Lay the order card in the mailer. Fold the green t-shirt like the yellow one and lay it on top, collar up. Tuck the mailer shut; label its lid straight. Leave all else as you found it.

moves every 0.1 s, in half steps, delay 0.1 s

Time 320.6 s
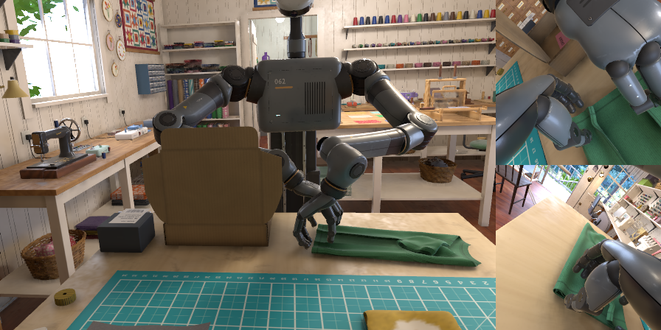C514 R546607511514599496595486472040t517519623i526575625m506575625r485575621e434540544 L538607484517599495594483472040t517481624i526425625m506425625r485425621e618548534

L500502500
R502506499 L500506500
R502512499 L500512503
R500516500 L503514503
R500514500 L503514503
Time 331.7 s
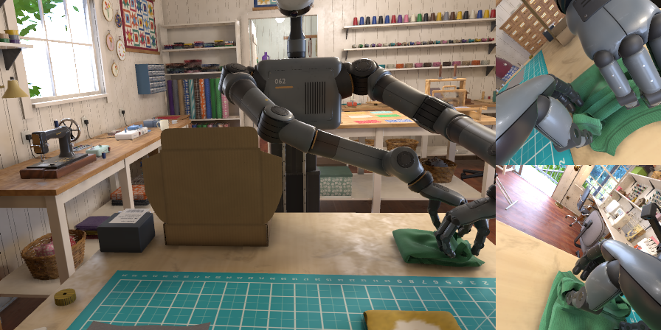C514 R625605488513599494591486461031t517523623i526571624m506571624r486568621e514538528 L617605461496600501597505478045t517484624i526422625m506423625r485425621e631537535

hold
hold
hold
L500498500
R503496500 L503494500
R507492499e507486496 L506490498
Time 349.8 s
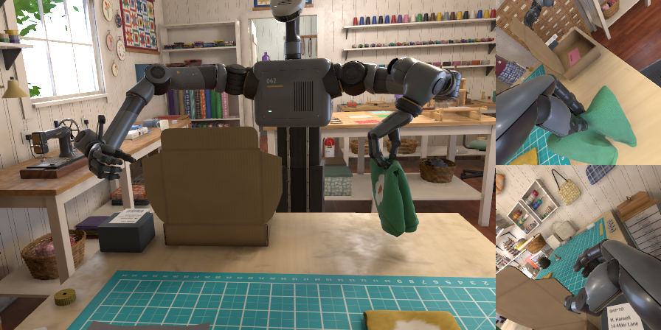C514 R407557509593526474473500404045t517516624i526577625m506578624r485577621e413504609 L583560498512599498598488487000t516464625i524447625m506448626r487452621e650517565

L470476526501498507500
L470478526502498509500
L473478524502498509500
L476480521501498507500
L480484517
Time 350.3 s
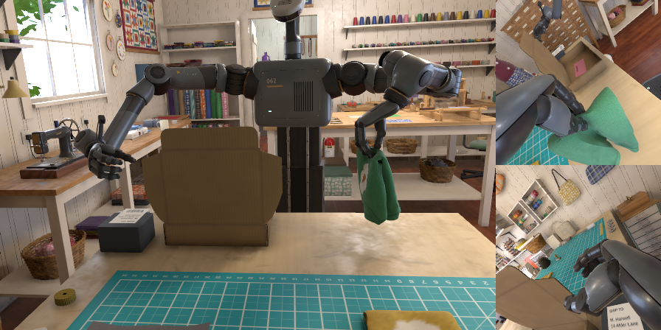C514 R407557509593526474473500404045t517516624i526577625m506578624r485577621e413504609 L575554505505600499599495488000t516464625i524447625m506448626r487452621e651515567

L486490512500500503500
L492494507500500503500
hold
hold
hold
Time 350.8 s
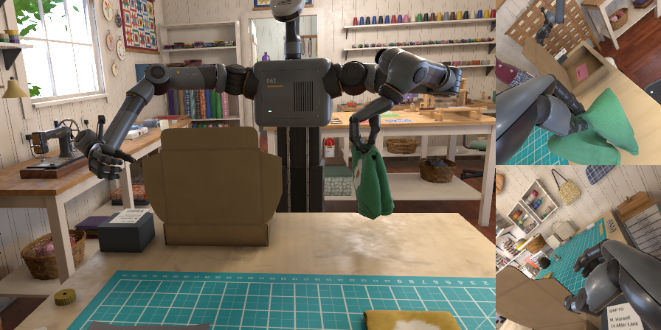C514 R407557509593526474473500404045t517516624i526577625m506578624r485577621e413504609 L573552507503600499599497489000t516464625i524447626m506448626r487452621e652514568

hold
hold
hold
hold
hold
hold
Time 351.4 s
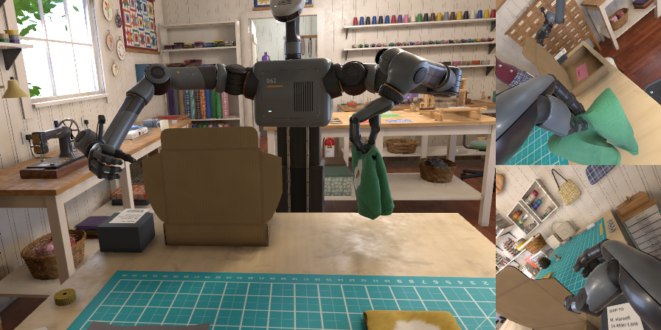C514 R407557509593526474473500404045t517516624i526577625m506578624r485577621e413504609 L573553507503600499599497489000t516464625i524447626m506448626r487452621e652514568

hold
L487494503501502502500
L473488508501502504500
L458484513501504504500
L449480515500504506500
L445478516501504507500
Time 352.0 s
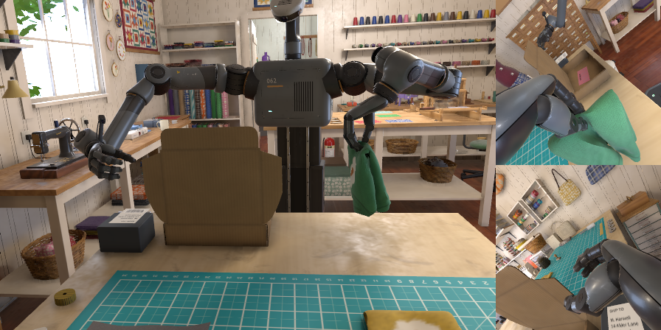C514 R408557509593526474473500404045t517516624i526577625m506578624r485577621e413504609 L568550509501600500599499487000t516463625i524447626m506448626r487452621e650516565

L445480516501504507500
L445480516501506507500e480506475
L445480516501506507500
L444482515501504507500
L444486515502504506500
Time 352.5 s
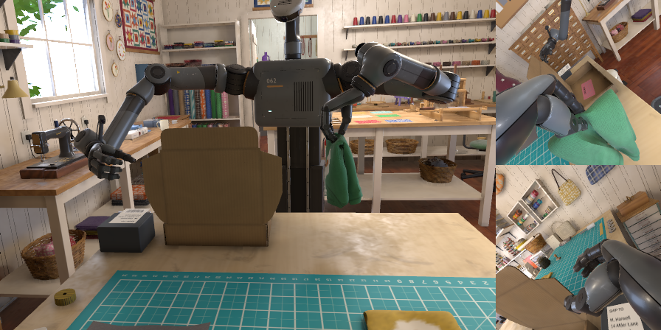C514 R407557509593526474473500404045t517516624i526577625m506578624r485577621e413504609 L552545513495600501598505482000t516463625i524447626m506448626r487452621e645519558

L442486513501504507500
L441488512501504507500
L441492512501504507500
L443494510501502507500
L441496509501502507500
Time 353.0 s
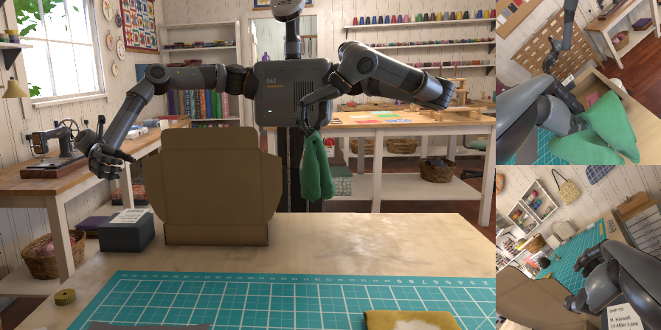C514 R407557509593526474473500404045t517516624i526577625m506578624r485577621e413504609 L536542516490599503597511479000t516463625i524447626m506448626r487452621e636523550

L441498509501502507500
L441498509501502507500
L438498509501502507500
L440500507501504507500
L440500507501502507500
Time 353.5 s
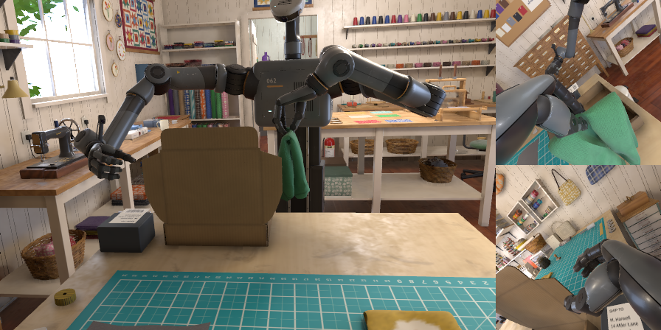C514 R407557509593526474473500404045t517516624i526577625m506578624r485577621e413504609 L520541518484599504596517477000t516463625i524447626m506448626r487452621e626526543

L441500509501502507500e463504482
L441500509501502507500
L441498509501502507500
L440500507501502507500
L440502507502502509500
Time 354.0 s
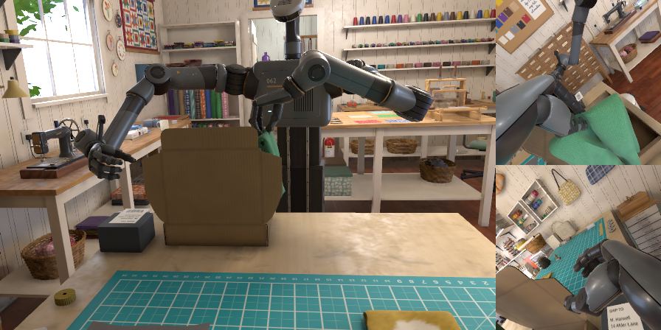C514 R407557509593526474473500404045t517516624i526577625m506578624r485577621e413504609 L504541520478597506594523475000t516463625i524447626m506448626r487452621e615528538

L440502507502500509500
L441502509502500509500
L443502508502500509500
L441504509502500509500
L440504507501500510500
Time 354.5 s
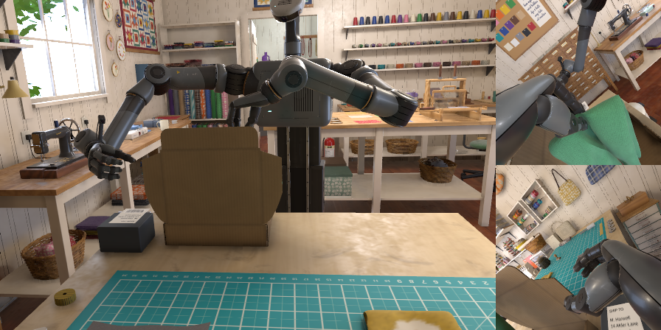C514 R407557509593526474473500404045t517516624i526577625m506578624r485577621e413504609 L487542522471595509592530475000t516463625i524447626m506448626r487452621e602531535

L440506507501500510500
L443508508501500510500
L443512508502500509500
L444516506504500510500
L447522506502500511500e464512505
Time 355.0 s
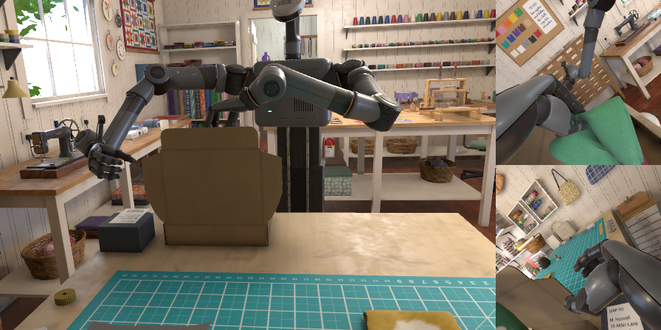C514 R407557509593526474473500404045t517516624i526577625m506578624r485577621e413504609 L471544523464593511589538475000t516463625i524447626m506448626r487452621e590534535

L450528507501500510500
L454530505502500509500
L460530506502500509500
L470526505
L481518503500498503500
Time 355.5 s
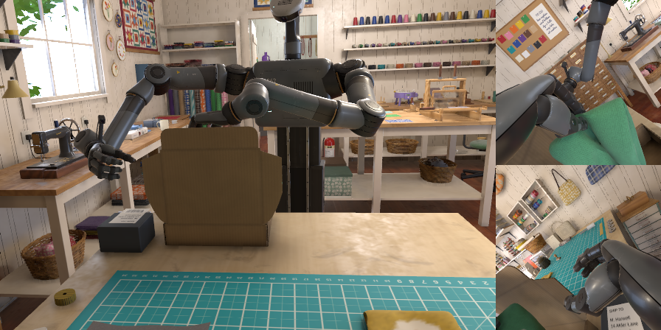C514 R407557509593526474473500404045t517516624i526577625m506578624r485577621e413504609 L457551525456589513586546476000t516463625i524447626m506448626r487453621e581538537

L492508499500498503500
hold
hold
hold
hold
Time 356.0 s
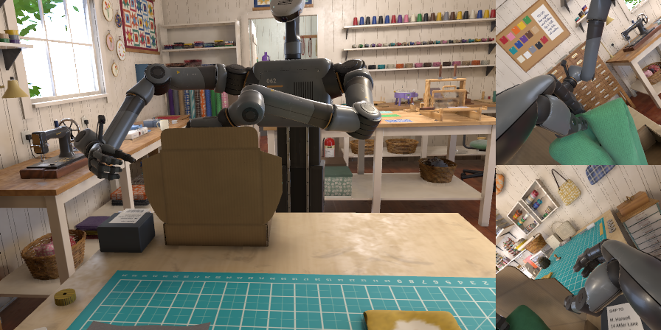C514 R407557509593526474473500404045t517516624i526577625m506578624r485577621e413504609 L454554525455588513585547476000t516463624i524447626m506448626r487453621e579539538

hold
hold
hold
hold
hold
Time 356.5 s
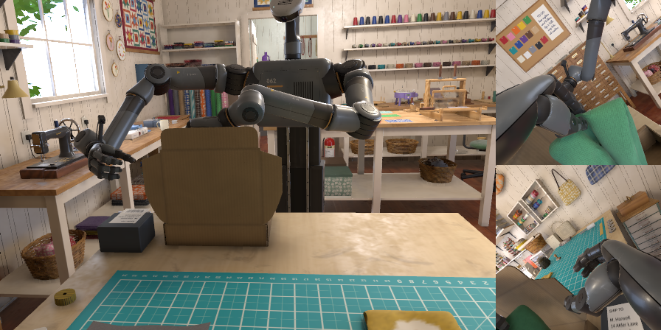C514 R407557509593526474473500404045t517516624i526577625m506578624r485577621e413504609 L454554525455588513585547476000t516463624i524447626m506448626r487453621e579539538

hold
hold
hold
hold
hold
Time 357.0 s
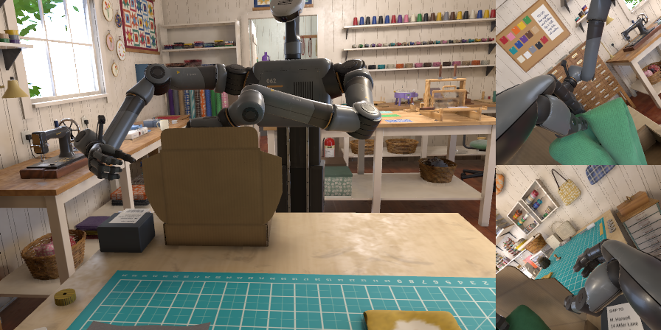C514 R407557509593526474473500404045t517516624i526577625m506578624r485577621e413504609 L454554525455588513585547476000t516463624i524447626m506448626r487453621e579539538

hold
hold
L498502501498500494500
L496504501497500487500
L493504501494500481500
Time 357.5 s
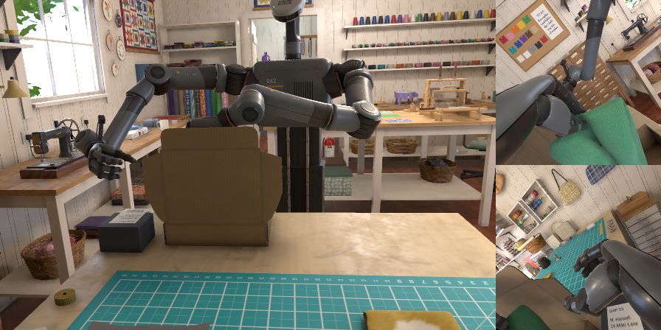C514 R407557509593526474473500404045t517516624i526577625m506578624r485577621e413504609 L454554525456589512586545476000t516463624i524447626m506448626r487453621e578538537

L491504502493500477500
L491506502492500473500
L491508502492500473500
L493506501490500474500
L493506501492500475500
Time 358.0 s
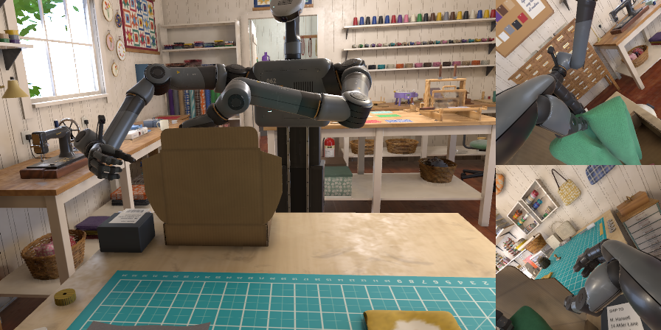C514 R407557509593526474473500404045t517516624i526577625m506578624r485577621e413504609 L453556525477597507593524474000t516463625i524447626m506448626r487453621e571529536

L491506502493500474500
L491506502492500473500
L491508502490500474500
L491508502490500474500
L491508502492500473500
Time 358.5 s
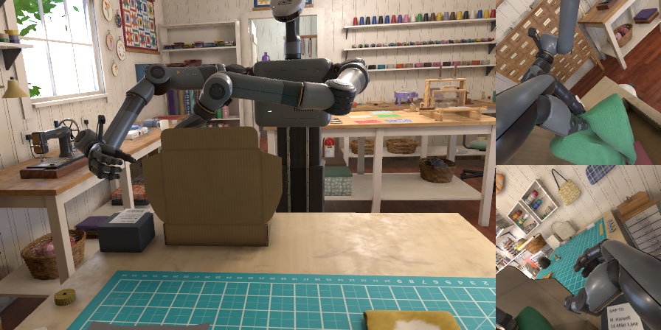C514 R407557509593526474473500404045t517516624i526577625m506578624r485577621e413504609 L451559525501600500596499473000t516463625i524447626m506448626r487453621e559520537

L491508502493500474500
L493506504493500477500
L494506502492500478500
L496504501493500483500e463472524
L498504501495500488500
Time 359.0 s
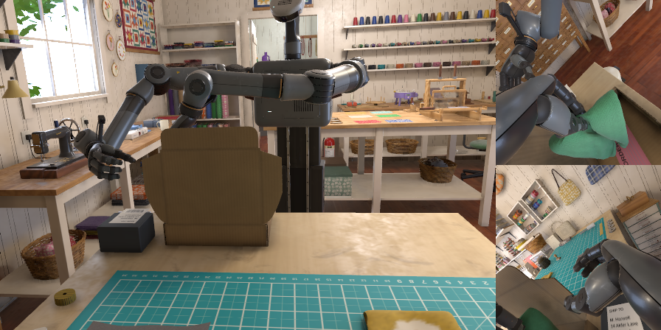C514 R407557509593526474473500404045t517516624i526577625m506578624r485577621e413504609 L450561525524597494593475473000t516463625i524448625m506448626r487453621e545513544

L500500500498500494500
L500500500
hold
hold
hold
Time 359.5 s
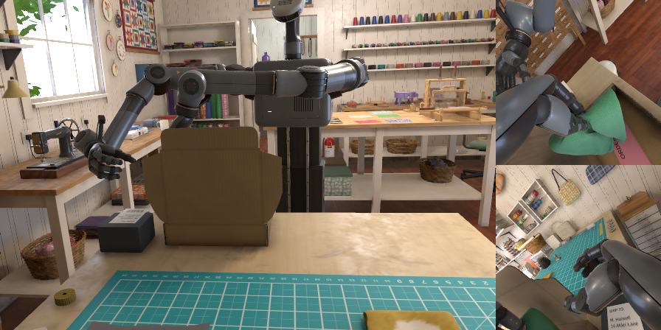C514 R407557509593526474473500404045t517516624i526577625m506578624r485577621e413504609 L450561525530595492591469474000t516463625i524448625m506448626r487453621e542510546

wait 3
R502496509497496505500
R502492517492492512500 L500498500500500503500
R502488527488488516500 L500498500501500504500
R504486531486484520500 L501498502501500504500
R503486534484484524500 L503498500501500504500
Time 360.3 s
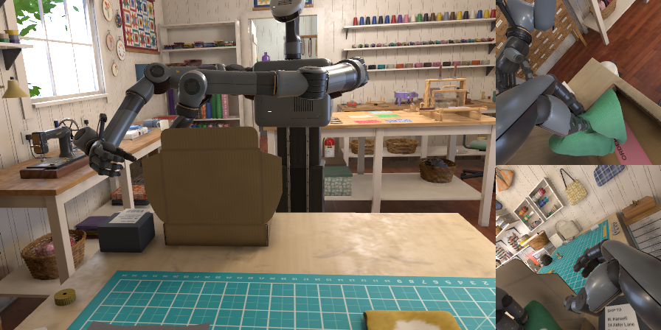C514 R408556513592532477478493403045t517516624i526577625m506578624r485577621e412503611 L450561525528596492592471474000t516463625i524448625m506448626r487453621e543510546

R505486533484484524500 L503498500501500504500
R505486533483482523500 L503498500501498504500
R503484534483482523500 L500500500502498506500
R505486536484482524500 L500500500502500506500
R505486536486482523500 L502498499501500504500
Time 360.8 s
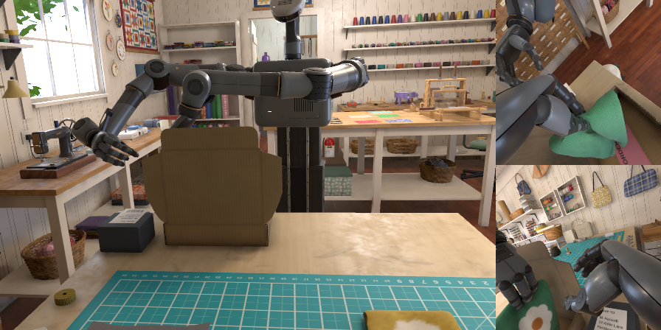C514 R408553522586549485497475403045t517516624i526577625m506578624r485577621e411499616 L450561525524597494593475474000t516463625i524448625m506448626r487453621e546512543

R506486534486484523500 L503498500501500504500
R506486534483484523500 L503498500501500504500
R508486533483482523500 L503498500502500506500
R509486532486482523500 L500498500501500507500
R512486532486482523500 L502498499e510498494
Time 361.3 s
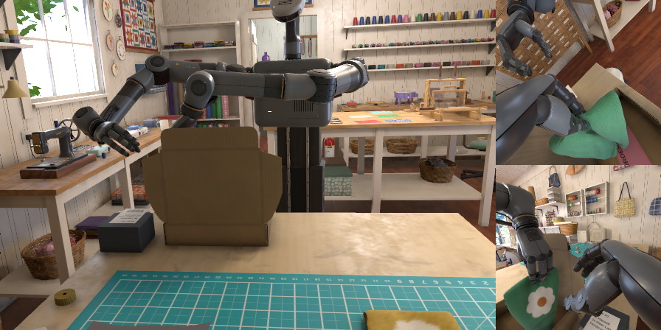C514 R409550532575565489519463409045t517516624i526577625m506578624r485577621e411495624 L450561525519598495594480474000t516463625i524448625m506448626r487453621e548513542

R515488529484482524500 L501498502501500504500e510496494
R517488528483484523500 L501498502502500506500
R519488528484484522500 L503500500502500506500
R522490526486482523500 L503498500501500504500
R525490523484482524500 L502498499501500504500
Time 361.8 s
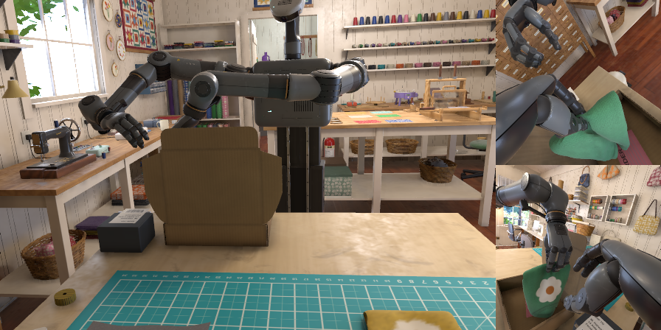C514 R413547540561578489541457420045t517516624i526577625m506578624r485577621e411491633 L450561525514599496595485474000t516463625i524448625m506448626r487453621e551514540

R528490523483484523500 L502498499501500504500
R528490523484484522500 L500498500501500504500
R530490522486482523500 L501498502502500506500
R530492522486482523500 L503500500502500506500
R531492520486484523500 L502500499501500504500
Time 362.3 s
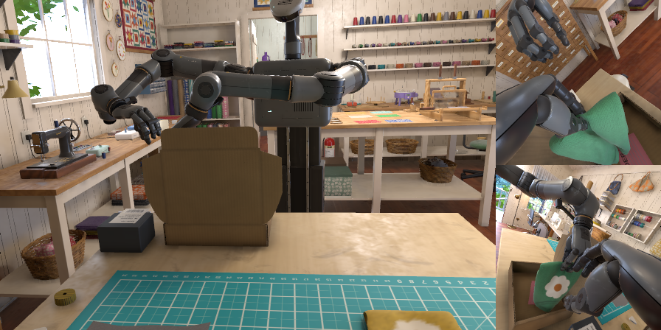C514 R419545546544588485563457435045t517516624i526577625m506578624r485577621e413489642 L450560525510599497596490473000t516463625i524448625m506448626r487453621e554515539

R531492520483484523500 L502498499500500506500
R531494520483482523500 L503498500500500506500
R533494519486482523500 L501498502501500504500
R534494518486484523500 L501498502502500506500
R536496514483484523500 L502500499502500506500
